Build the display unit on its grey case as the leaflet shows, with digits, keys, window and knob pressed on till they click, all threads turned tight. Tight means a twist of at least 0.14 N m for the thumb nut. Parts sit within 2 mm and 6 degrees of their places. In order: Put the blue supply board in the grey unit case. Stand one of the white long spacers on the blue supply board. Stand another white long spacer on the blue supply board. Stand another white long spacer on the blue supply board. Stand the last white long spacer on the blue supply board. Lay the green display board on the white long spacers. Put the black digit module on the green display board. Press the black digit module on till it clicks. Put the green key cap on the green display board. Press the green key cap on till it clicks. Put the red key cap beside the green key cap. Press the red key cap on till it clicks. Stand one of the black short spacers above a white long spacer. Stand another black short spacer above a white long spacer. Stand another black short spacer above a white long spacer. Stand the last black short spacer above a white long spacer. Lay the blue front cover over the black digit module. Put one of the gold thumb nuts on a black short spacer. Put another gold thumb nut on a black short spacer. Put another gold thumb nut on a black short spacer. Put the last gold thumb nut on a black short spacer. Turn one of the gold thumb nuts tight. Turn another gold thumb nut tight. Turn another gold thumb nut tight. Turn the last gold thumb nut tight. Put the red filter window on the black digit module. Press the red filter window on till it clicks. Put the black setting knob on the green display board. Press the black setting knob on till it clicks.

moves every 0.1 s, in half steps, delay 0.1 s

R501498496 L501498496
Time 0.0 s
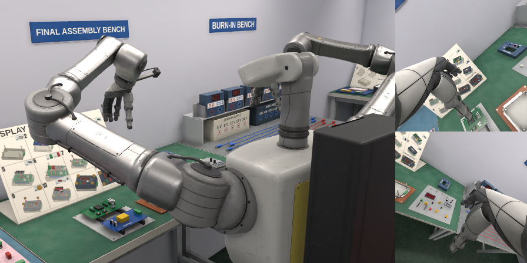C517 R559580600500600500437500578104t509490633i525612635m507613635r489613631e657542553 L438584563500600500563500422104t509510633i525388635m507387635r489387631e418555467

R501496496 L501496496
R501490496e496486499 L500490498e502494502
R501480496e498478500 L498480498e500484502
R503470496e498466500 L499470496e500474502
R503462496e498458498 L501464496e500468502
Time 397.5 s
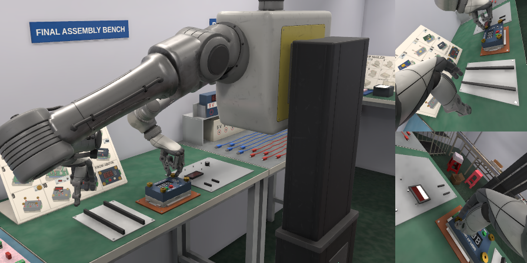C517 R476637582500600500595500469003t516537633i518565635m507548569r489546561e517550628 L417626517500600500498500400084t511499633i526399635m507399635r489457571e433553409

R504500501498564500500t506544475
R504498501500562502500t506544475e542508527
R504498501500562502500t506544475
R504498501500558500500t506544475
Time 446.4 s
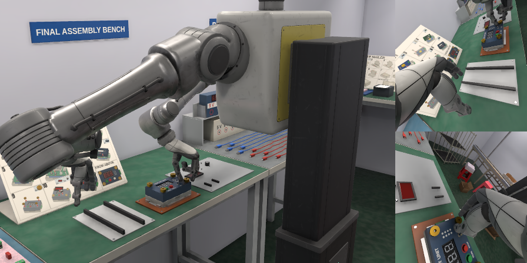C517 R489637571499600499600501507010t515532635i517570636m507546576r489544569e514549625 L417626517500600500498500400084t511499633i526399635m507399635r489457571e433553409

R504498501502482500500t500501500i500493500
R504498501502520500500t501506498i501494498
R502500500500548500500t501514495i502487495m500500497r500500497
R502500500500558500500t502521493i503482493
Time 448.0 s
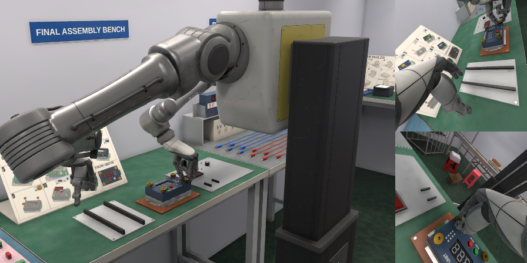C517 R489637571500600501592500461003t516537634i517565635m507548568r489546561e523551631 L417626517500600500498500400084t511499633i526399635m507399635r489457571e433553409

R504498501500572502500t506544476i509457474
R504498501498574502500t505543476
R504498501498572502500t506543476
R504498501498562500500t506543477i509458475e555506525
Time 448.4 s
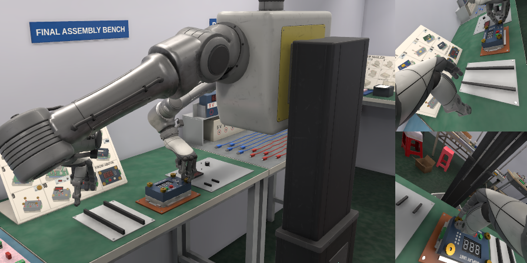C517 R489637571500600501566500424003t516537634i518564635m507549568r489546560e532553637 L417626517500600500498500400084t511499633i526399635m507399635r489457571e433553409

R504498501500552500500t505543477i508458475
R504498501500538502500t505542477
R504498501500526502500t505542477
Rt506542477
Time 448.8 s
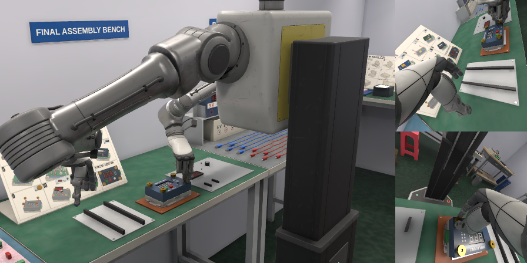C517 R489637571500600500532500405003t516537634i518565635m507549568r489546560e543554641 L417626517500600500498500400084t511499633i526399635m507399635r489457571e433553409

Rt506542477
Rt506542477
R504498501500502500500t506542477
Rt504531486i505469485
Rt501510497i501490497
Rt500499500i500501500
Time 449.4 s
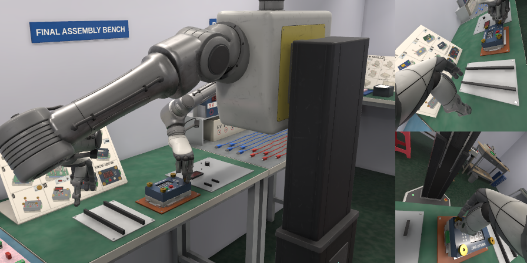C517 R489637571500600500529500404004t516536634i518564635m507549568r489546560e543555642 L417626517500600500498500400084t511499633i526399635m507399635r489457571e433553409

hold
Ri500501500
Rt500500499
Rt500498499i500502499
Rt500497499i500503499
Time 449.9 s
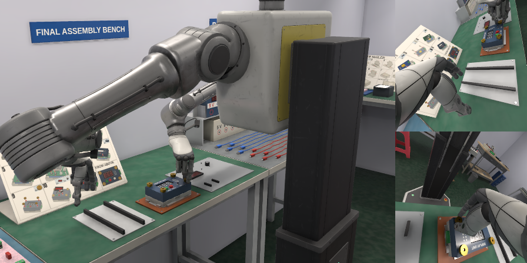C517 R489637571500600500528500404008t516534634i518567636m507548568r489546560e544554642 L417626517500600500498500400084t511499633i526399635m507399635r489457571e433553409

Ri500504500
Rt499498501i499502501m500499503r500499503
Rt500499501i499499500m500499507r500498506
Rt500500501m500498508r500497507
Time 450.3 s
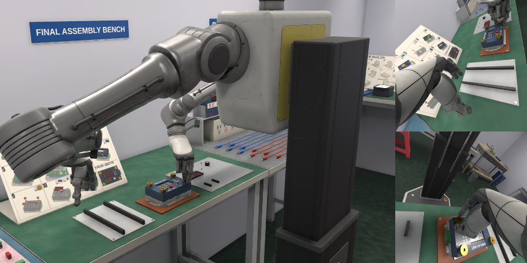C517 R489637571500600500528500404012t515531634i517571636m507547571r489545564e544554642 L417626517500600500498500400084t511499633i526399635m507399635r489457571e433553409

Ri499499500r500499506
R502496500t499497500i499503500m499499504r500500505 L504496501
R502482500t499494500i499507500r500500503 L507490509
R503468505500504500500t499491500i500510500m500500502 L512486524
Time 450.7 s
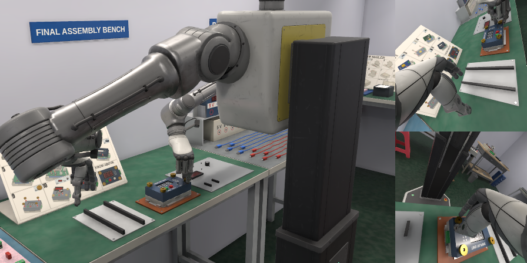C517 R489636571500600500528500404013t515529634i516571635m507546578r489544570e544554642 L417626517500600500498500400084t511499633i526399635m507399635r489457571e433553409

R507466519500514500500t498490500i500511500m500501502 L524486549
R511474542500528500500t498489500i500511500 L535490573
R516486578500550502500t498489500i500510500 L541496592
R521496607500570502500t498489500i500510500e614476535 L544500601
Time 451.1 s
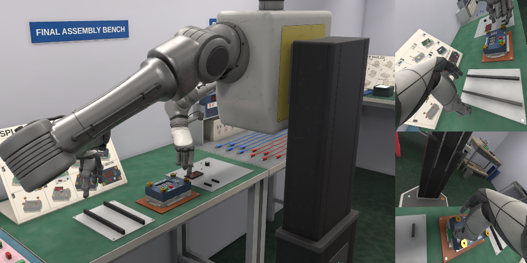C517 R490630577500600501514501401033t513517634i516586635m507547580r489543571e549550645 L421624528500600500498500400084t511499633i526399635m507399635r489457571e431560415

R526510624498582500500t498490500i500510500e629476529 L543504596
R525518628498584500500 L539508582
R521528615500578500500 L527512557
R517534594502564502500 L517514533
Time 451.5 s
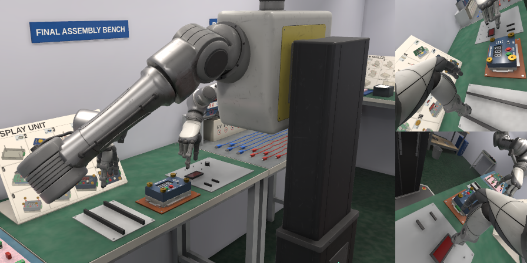C517 R494633602501600499458500409050t511505634i516597635m507547580r489543571e574546651 L430626547500600500498500400084t511499633i526399635m507399635r489457571e430574432

R511536559502540502500 L506508511
R506534527502520500500
R503520507502508500500 L500500498
R500506500
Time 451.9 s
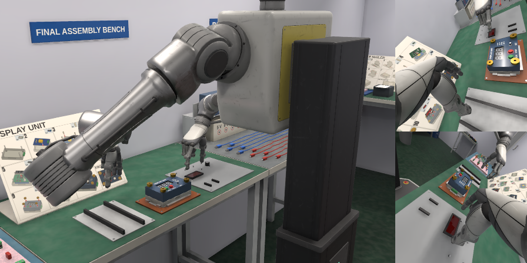C517 R496640614500600500436500423051t511505634i516597635m507547580r489543571e585548650 L431627550500600500498500400084t511499633i526399635m507399635r489457571e430578437

hold
hold
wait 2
R501500496 L499498496
hold
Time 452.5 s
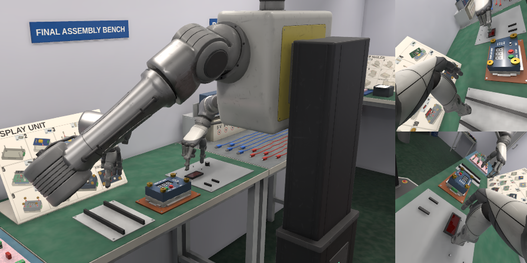C517 R496640614500600500436500423051t511505634i516597635m507547580r489543571e585548650 L431627550500600500498500400084t511499633i526399635m507399635r489457571e430578436

hold
R500498498
hold
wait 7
R502508498
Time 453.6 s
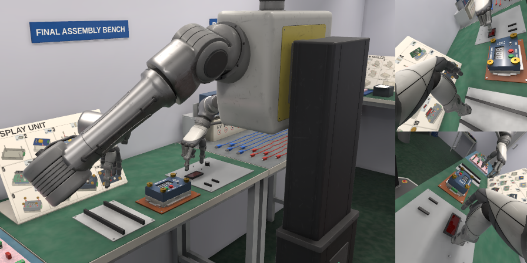C517 R496640613500600500436500423051t511505634i516597635m507547580r489543571e585549650 L430627549500600500498500400084t511499633i526399635m507399635r489457571e430578436

R502518498
R500530498
R500536500
R500534498500500500500
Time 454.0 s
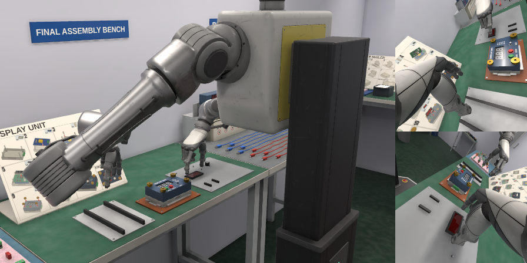C517 R496645613500600500436500423051t511505634i516597635m507547580r489543571e585551649 L430627549500600500498500400084t511499633i526399635m507399635r489457571e430578436

R500522498t500499500i500498500
R500510498t500503500i500495500
R502502498500500500500t501506500i500492500
Rt502509500i500495500
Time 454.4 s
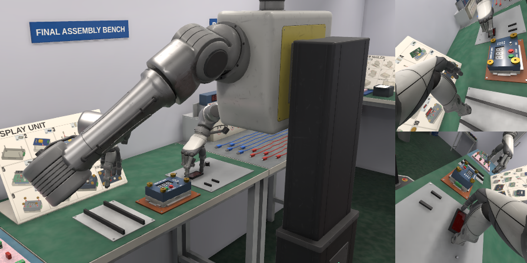C517 R496650613500600500436500423046t511507634i516592635m507547580r489543571e583554648 L430627549500600500498500400084t511499633i526399635m507399635r489457571e430578436

Rt501508500i500495500
Rt499500500
Rt500504500i501490500m500500498r500500498
Rt500511499i501485499m500500496r500500497
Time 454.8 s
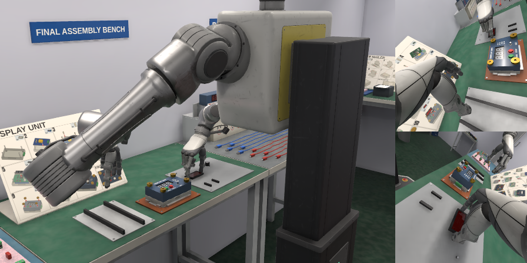C517 R496649613500600500436500423043t512509634i516590635m507547580r489543571e583554648 L430627549500600500498500400084t511499633i526399635m507399635r489457571e430578436

Rt500514499r500500497
Rt501515499i501486499m500500497r500500497
Rt501515499m500500497r500500497
Rt501515499m500500497r500500497
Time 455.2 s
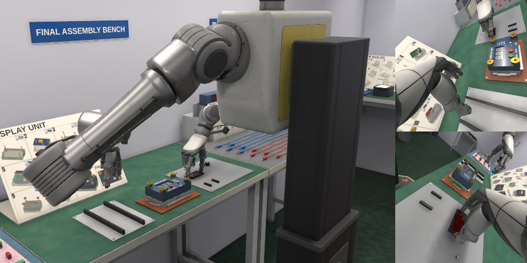C517 R496649613500600500436500423042t512509634i517588636m507547575r489543567e583554648 L430627549500600500498500400084t511499633i526399635m507399635r489457571e430578436

Rt501515499m500500497r500501497
R500496500t501515499m500500497r500501497
R500484498t501514499m500500497r500501497
R501466496t501514499m500500497
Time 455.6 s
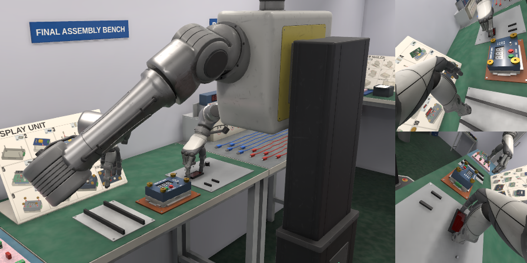C517 R496648613500600500436500423042t512510634i517588636m507547571r489545562e583553649 L430627549500600500498500400084t511499633i526399635m507399635r489457571e430578436

R494448485t501514499m500501497r500501498
R485438469t501514499e490472511
R473438443500502500500t501515499m500501499r500502499
R461442418t501515499
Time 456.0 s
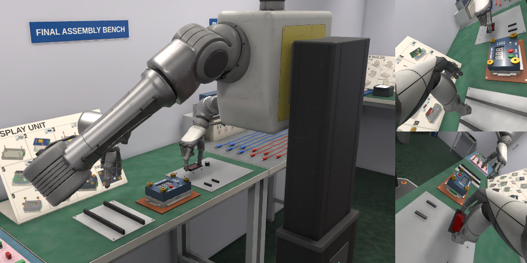C517 R492637607500600500436500423042t512509634i517588636m507548568r489546560e582549650 L430627549500600500498500400084t511499633i526399635m507399635r489457571e430578436

R453452405500504500500t501515499
R450462400t501514499
R448474396500504500500t501514499
R448480396t501515499i501486498
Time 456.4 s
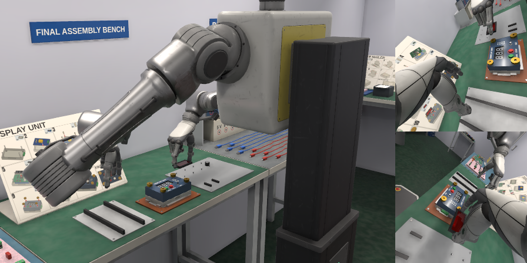C517 R483630590501600500434501425042t512509634i517588636m507548568r489547560e575554648 L430627549500600500498500400084t511499633i526399635m507399635r489457571e430578436

R450488398500504502500t501515499
R453498407500504502500t501515499
R463514427t501515499
R478524450t501515499
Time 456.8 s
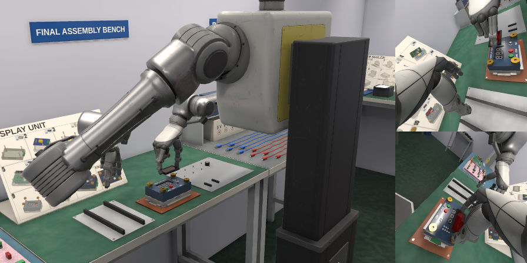C517 R473628570501600500432501427042t512509634i517588635m507548568r489547560e561566641 L430627549500600500498500400084t511499633i526399635m507399635r489457571e430578436

R492534476t501515499
R499534492t501515499
R504524501t501515499
Rt501515499
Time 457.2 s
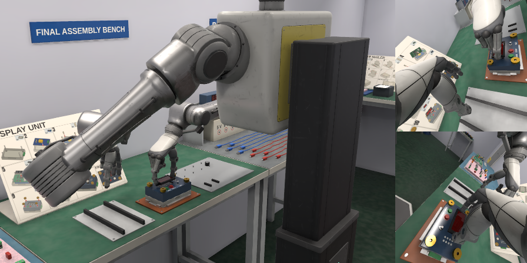C517 R470635566500600500432501427042t512509634i517588635m507548568r489547560e556573636 L430627549500600500498500400084t511499633i526399635m507399635r489457571e430578436

R502500500t501515499
Rt501515499
Rt501515499
Rt501515499
R504498501t501515499
Rt501515499
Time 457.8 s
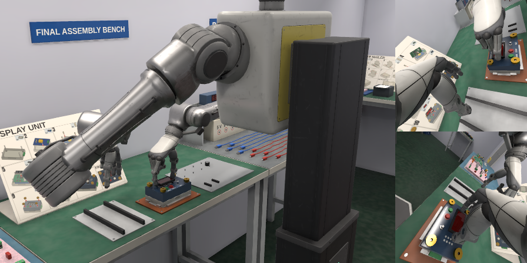C517 R470635566500600500432500427042t512509634i517588635m507548568r489547560e557574636 L430627549500600500498500400084t511499633i526399635m507399635r489457571e430578436

Rt501515499
Rt501515499
Rt501515499
Rt501515499
Rt501515499
Rt501515499
Rt501515499
Rt501515499
Rt501515499
Rt501515499
Rt501515499
R502500500t501515499
R502502502500502502500t501515499
R502504500
R504506501
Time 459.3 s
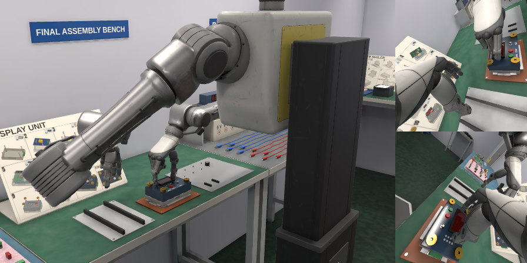C517 R470636566500600500432500427042t512509634i517588635m507548568r489547560e557574636 L430627549500600500498500400084t511499633i526399635m507399635r489457571e430578436

hold
R502502500
hold
hold
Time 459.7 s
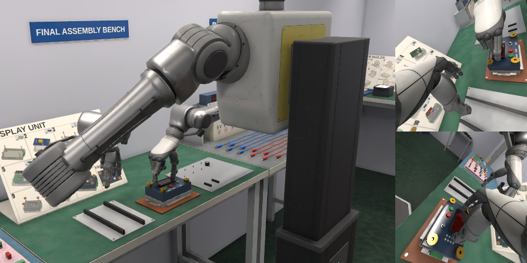C517 R470637566499600500431500427042t512510634i517588635m507548568r489547560e558575635 L430627549500600500498500400084t511499633i526399635m507399635r489457571e430578436

hold
Rt500507500i500493500
Rt500499500i500499500
Ri500501500
hold
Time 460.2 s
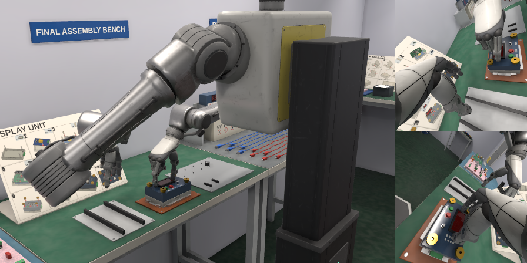C517 R470637566499600500431500427045t512508634i517590635m507548568r489547560e558575635 L430627549500600500498500400084t511499633i526399635m507399635r489457571e430578436

Rt500499500i500501500
hold
Rt499497500i500503500
Ri500502500
Rt500499500i500503500m500499502r500499502
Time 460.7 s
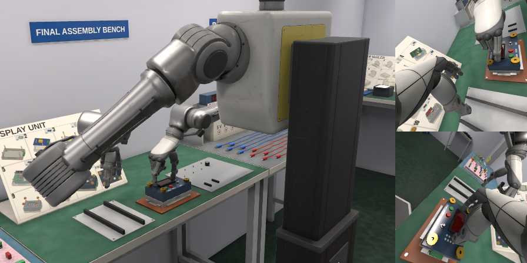C517 R470637566499600500431500427047t511507634i517591635m507548568r489547560e558575635 L430627549500600500498500400084t511499633i526399635m507399635r489457571e430578436

Ri500503500m500499506r500498506
R502494498t500501500m500498508r500497507
R502488498m500499508r500498507
R502482500m500500506r500499505
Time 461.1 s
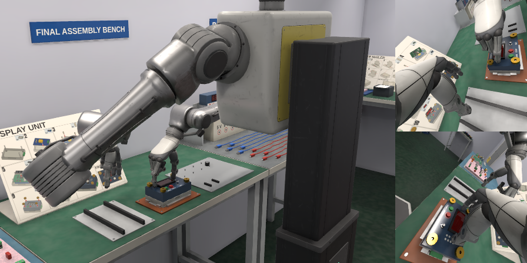C517 R471637566499600500431500427049t511506634i517595635m507547574r489544566e558574635 L430627549500600500498500400084t511499633i526399635m507399635r489457571e430578436

R502480502
R499484504t500502500i499497500m500501502r500500502
R497492506t500502500i500496500
R497498506t500510500i500489500m500500498r500500499
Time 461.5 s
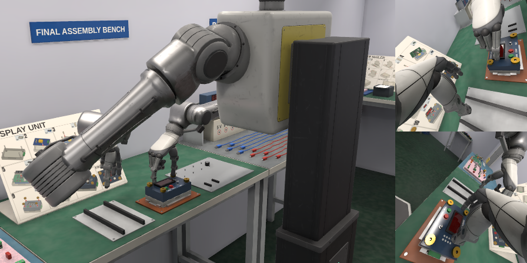C517 R470633566499600500431500427048t511507634i516595635m507547580r489543571e557573636 L430627549500600500498500400084t511499633i526399635m507399635r489457571e430578436

Rt500501500i500498500m500500501r500500501
Rt500502500i500498500m500500501r500500501
Rt501503500i500496500r500500501
Rt501508500i500492500
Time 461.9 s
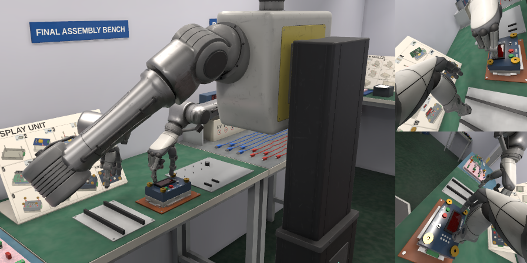C517 R470633567499600500431500427040t512511634i516588635m507547580r489543572e557572637 L430627549500600500498500400084t511499633i526399635m507399635r489457571e430578436

Rt501509500i500490500
Rt501508500i500489500
Rt501507500i500495500
Rt501508500i500496500
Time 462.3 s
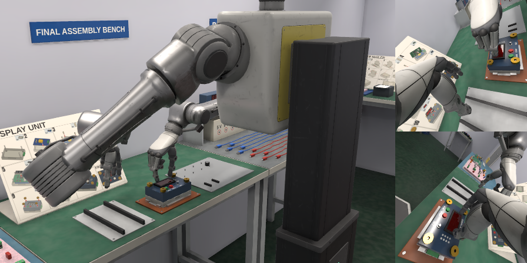C517 R470633567499600500431500427024t514521634i516576636m507547580r489543572e557572637 L430627549500600500498500400084t511499633i526399635m507399635r489457571e430578436

Rt500507499i501490498m500500499r500500499
Rt500499500i500499500m499500500
Rt500501500i499501500m500500501
Rt500503501i499500501m500500501
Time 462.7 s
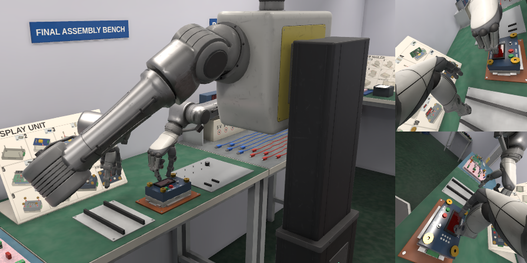C517 R470633567499600500431500427015t515527634i517570635m507547580r489543571e557572637 L430627549500600500498500400084t511499633i526399635m507399635r489457571e430578436

Rt501508500i500494500r500500501
Rt502510500i501493500
Rt501506500i501495500
Rt501504500i500495500
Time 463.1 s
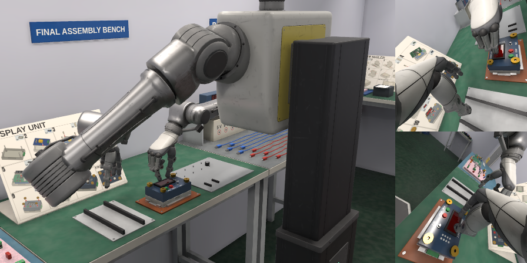C517 R470633567499600500431500427005t516535634i517566635m507547581r489543572e557572637 L430627549500600500498500400084t511499633i526399635m507399635r489457571e430578436

Rt500505498i500494498m500500499r500500499
Rt501514495i502486495m500500497r500500497
Rt500501500i500499500m500500499r500500499
Rt500506499i501495499m500500499r500500499
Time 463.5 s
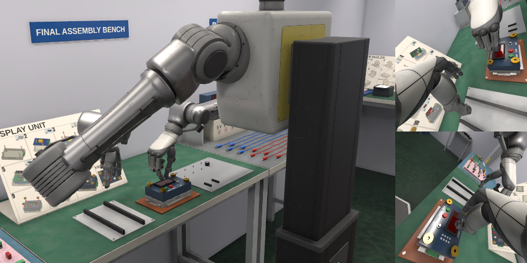C517 R470633567499600500431500427000t517542632i518558633m507547579r489543570e557572637 L430627549500600500498500400084t511499633i526399635m507399635r489457571e430578436

Rt499498501i500502501m500500497r500500497
R502500500t499497502i499503502m500500501r500500502
R502504500t500500502i499501502
R502508498t500502501i500498501m500500503r500500503
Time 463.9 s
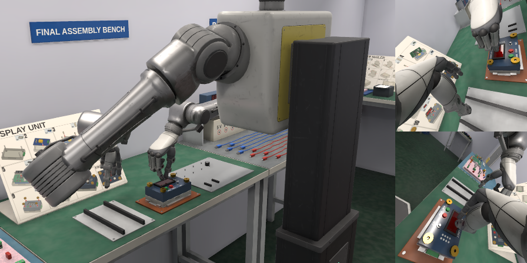C517 R470634567499600500431500427000t517541635i517560636m507547579r489543571e557572636 L430627549500600500498500400084t511499633i526399635m507399635r489457571e430578436

R502508498t501506500i501495500
R504510499t501510497i502490497m500500499r500500499
R504512501t502520492i503480491m500500497r500500497
R502514500t503521491i504478491m500500496r500500497
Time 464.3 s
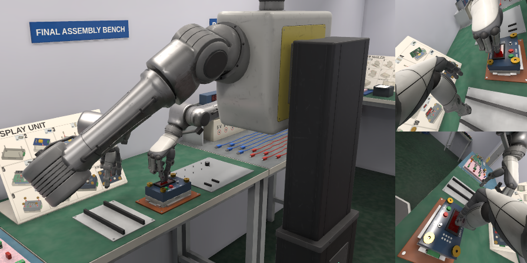C517 R470635567499600500431500427000t518545635i519556636m507547579r489543571e557573636 L430627549500600500498500400084t511499633i526399635m507399635r489457571e430578436

R502520498500500498500t503529487i502472486m500500496r500500497
R502524498t503528487m500500497r500500497
R504528501t503529487m500500497r500500497
R504528501t504529487m500500497r500500497
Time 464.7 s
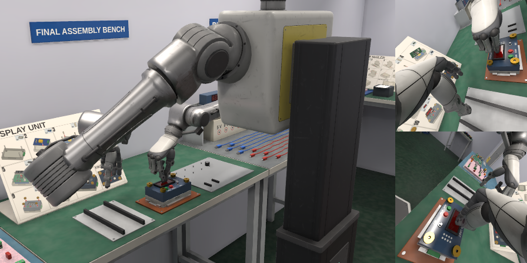C517 R469636567500600500431500427000t518545634i519554635m507547575r489543567e556573636 L431627549500600500498500400084t511499633i526399635m507399635r489457571e430578436

Rt504529487m500500497r500501497 L500500500
Rt504529487m500500497r500501497
R504528501500500500500t503529487m500500497r500501497
Rt503529487m500501497
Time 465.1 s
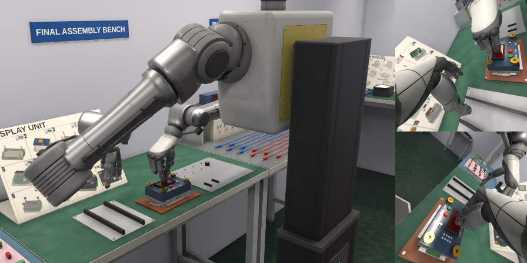C517 R469636567500600500432500427000t518545634i519555635m507547570r489545562e556573636 L431627549500600500498500400084t511499633i526399635m507399635r489457571e430578436

R504518501t503528487r500501498
R504500501t503528487m500501499r500502499
R504484499t503528487
R504472499t504529487
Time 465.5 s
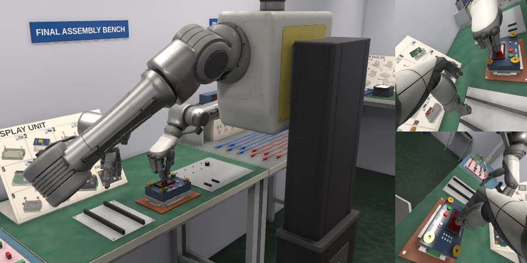C517 R469635567501600500432501427000t518545634i519555635m507548568r489546560e556573636 L430628549500600500498500400084t511499633i526399635m507399635r489457571e430578436

R504472499t504529487i505473486
R504484499t503528487
Rt503527488i504475487
Rt503527488
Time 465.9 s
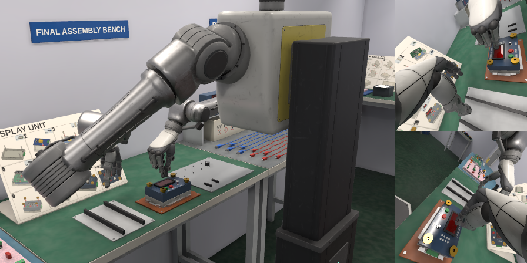C517 R470631567500600500432500427000t518545635i518555635m507548568r489547561e556571637 L430627549500600500498500400084t511499633i526399635m507399635r489457571e430578436

Rt503528487i505474487
R502500500t504529487i505473486
Rt504520491i503480491m500501499r500500499
Rt503516493i502489496m500499503
Rt499493501i500511503m499496521r500500501
